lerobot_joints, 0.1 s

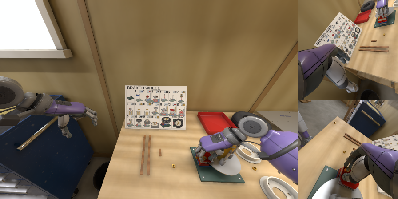R joints 41 60 -23 108 91 -79 -57, 398 -249 914, 0 -4 -100, 12 99 -4, 20, tips 15 29 124, 24 64 126, 7 64 125, -10 40 66. L joints 63 81 -32 121 95 -66 -10, 422 270 1068, 0 0 -100, -70 71 0, 75, tips 15 -2 125, 24 -92 126, 7 -92 126, -10 -40 66. Torso joints 466. Base. Head 1 33. Camera 159 2 1374, 84 2 -54, 2 -100 0
{"right_j1.pos": 41.2, "right_j2.pos": 59.5, "right_j3.pos": -22.5, "right_j4.pos": 108.3, "right_j5.pos": 91.5, "right_j6.pos": -78.5, "right_j7.pos": -56.6, "right_grip.pos": 21, "right_thumb_x.pos": 14.8, "right_thumb_y.pos": 29.4, "right_thumb_z.pos": 124.3, "right_index_x.pos": 23.8, "right_index_y.pos": 64.4, "right_index_z.pos": 125.7, "right_middle_x.pos": 6.5, "right_middle_y.pos": 64.1, "right_middle_z.pos": 125.2, "right_ring_x.pos": -10.0, "right_ring_y.pos": 40.1, "right_ring_z.pos": 66.1, "left_j1.pos": 63.4, "left_j2.pos": 80.9, "left_j3.pos": -31.7, "left_j4.pos": 120.9, "left_j5.pos": 95.3, "left_j6.pos": -65.6, "left_j7.pos": -9.7, "left_grip.pos": 78, "left_thumb_x.pos": 15.4, "left_thumb_y.pos": -2.1, "left_thumb_z.pos": 124.5, "left_index_x.pos": 24.2, "left_index_y.pos": -91.7, "left_index_z.pos": 125.7, "left_middle_x.pos": 6.5, "left_middle_y.pos": -91.6, "left_middle_z.pos": 125.6, "left_ring_x.pos": -9.8, "left_ring_y.pos": -40.0, "left_ring_z.pos": 65.7, "t1.pos": 465.6, "forward.pos": 0.0, "left.pos": 0.0, "turn_left.pos": 0.0, "pan.pos": 1.1, "tilt.pos": 32.8}

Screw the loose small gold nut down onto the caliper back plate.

{"right_j1.pos": 41.8, "right_j2.pos": 59.2, "right_j3.pos": -22.8, "right_j4.pos": 108.0, "right_j5.pos": 91.4, "right_j6.pos": -78.9, "right_j7.pos": -56.6, "right_grip.pos": 21, "right_thumb_x.pos": 14.7, "right_thumb_y.pos": 30.0, "right_thumb_z.pos": 123.6, "right_index_x.pos": 23.7, "right_index_y.pos": 65.2, "right_index_z.pos": 125.5, "right_middle_x.pos": 6.6, "right_middle_y.pos": 64.2, "right_middle_z.pos": 125.2, "right_ring_x.pos": -9.9, "right_ring_y.pos": 39.9, "right_ring_z.pos": 66.0, "left_j1.pos": 63.4, "left_j2.pos": 80.9, "left_j3.pos": -31.7, "left_j4.pos": 120.8, "left_j5.pos": 95.4, "left_j6.pos": -65.6, "left_j7.pos": -9.7, "left_grip.pos": 77, "left_thumb_x.pos": 15.4, "left_thumb_y.pos": -2.1, "left_thumb_z.pos": 124.5, "left_index_x.pos": 24.2, "left_index_y.pos": -91.8, "left_index_z.pos": 125.7, "left_middle_x.pos": 6.5, "left_middle_y.pos": -91.8, "left_middle_z.pos": 125.6, "left_ring_x.pos": -9.8, "left_ring_y.pos": -40.1, "left_ring_z.pos": 65.1, "t1.pos": 465.6, "forward.pos": -0.1, "left.pos": -0.1, "turn_left.pos": 0.0, "pan.pos": 1.3, "tilt.pos": 32.7}
